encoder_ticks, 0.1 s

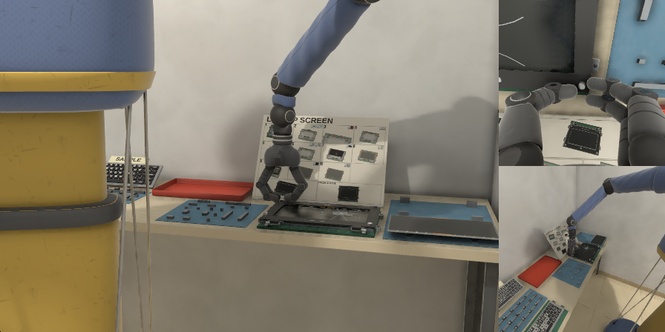R joints 79 65 -119 93 -52 -6 50, 628 -582 13, 0 0 -100, 40 92 0, 13, tips 0 -19 158, 15 17 160, -15 17 160. Torso joints 916. Base. Camera -1107 -268 442, 98 -12 -18, -12 -99 0
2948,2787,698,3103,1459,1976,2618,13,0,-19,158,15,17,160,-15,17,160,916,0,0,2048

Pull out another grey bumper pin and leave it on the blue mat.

2946,2786,698,3102,1462,1976,2617,5,0,-16,159,15,13,161,-15,13,160,916,0,0,2048
